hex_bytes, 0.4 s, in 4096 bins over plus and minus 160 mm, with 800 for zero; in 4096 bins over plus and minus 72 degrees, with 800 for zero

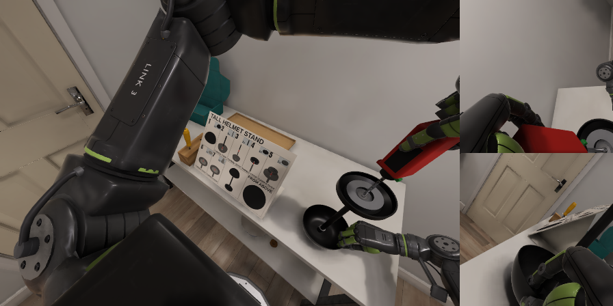R 390 624 164, -34 93 15, -84 -37 41, 0, tips 21 42 124, 26 57 126, 6 49 124, -10 43 56, -22 42 51. L 324 187 200, -1 95 33, -99 3 -13, 36, tips 15 -19 125, 24 -71 126, 6 -69 125, -10 -43 56, -22 -42 50. Base. Head 37 46. Camera 673, 0 72 69, 100 0 0

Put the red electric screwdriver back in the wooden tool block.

7FC7FF802800800800FFB8008008008008008008008008008008008008008008007B77C38037C0803726C8D800800800800800800800800800800800800800800800800800800800800
